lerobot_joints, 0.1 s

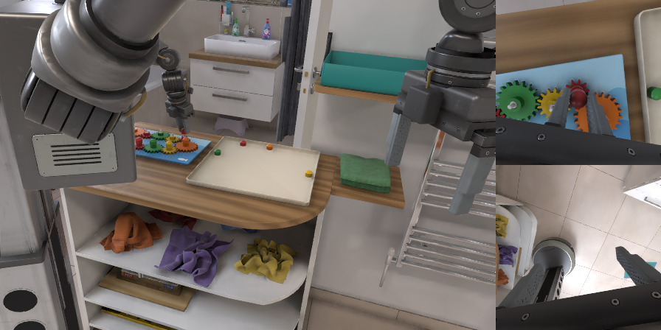R joints -30 137 33 101 -74 37 132, 476 -436 414, 0 0 -100, 0 -100 0, 110. L joints 72 94 -103 108 -50 -18 -46, 317 627 69, 19 13 -97, 57 -82 0, 25. Torso joints 791. Base. Camera 140 -755 619, 28 85 -45, 96 -28 6
{"right_j1.pos": -29.8, "right_j2.pos": 137.3, "right_j3.pos": 33.2, "right_j4.pos": 100.9, "right_j5.pos": -74.4, "right_j6.pos": 37.5, "right_j7.pos": 132.0, "right_grip.pos": 100, "left_j1.pos": 71.8, "left_j2.pos": 94.5, "left_j3.pos": -103.4, "left_j4.pos": 108.5, "left_j5.pos": -49.5, "left_j6.pos": -17.7, "left_j7.pos": -45.7, "left_grip.pos": 23, "t1.pos": 790.7, "forward.pos": 0.0, "left.pos": 0.0, "turn_left.pos": 0.0}

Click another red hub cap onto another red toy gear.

{"right_j1.pos": -29.8, "right_j2.pos": 137.3, "right_j3.pos": 33.2, "right_j4.pos": 100.9, "right_j5.pos": -74.4, "right_j6.pos": 37.5, "right_j7.pos": 132.0, "right_grip.pos": 100, "left_j1.pos": 71.0, "left_j2.pos": 94.0, "left_j3.pos": -104.2, "left_j4.pos": 107.9, "left_j5.pos": -48.0, "left_j6.pos": -17.9, "left_j7.pos": -45.9, "left_grip.pos": 11, "t1.pos": 790.6, "forward.pos": 0.0, "left.pos": 0.0, "turn_left.pos": 0.0}
